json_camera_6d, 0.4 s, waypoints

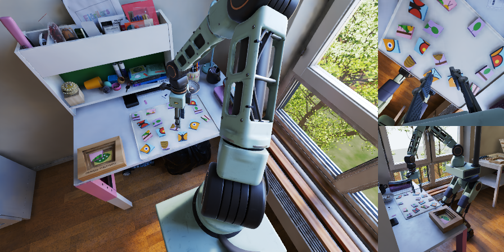R -43 -31 813, -2 64 77, 24 -74 62, 54. Base. Head -22 55. Camera 728, 0 -57 -82
{"arm": {"position": [-0.043, -0.031, 0.813], "rotation": [-0.970, -0.199, 0.143, 0.244, -0.745, 0.621], "gripper": 0.054}, "base": [0.000, 0.000, 0.000], "head": [-0.383, 0.960]}

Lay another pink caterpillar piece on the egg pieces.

{"arm": {"position": [0.049, -0.066, 0.839], "rotation": [-0.939, 0.281, -0.197, -0.343, -0.751, 0.564], "gripper": 0.053}, "base": [0.000, 0.000, 0.000], "head": [-0.384, 0.960]}
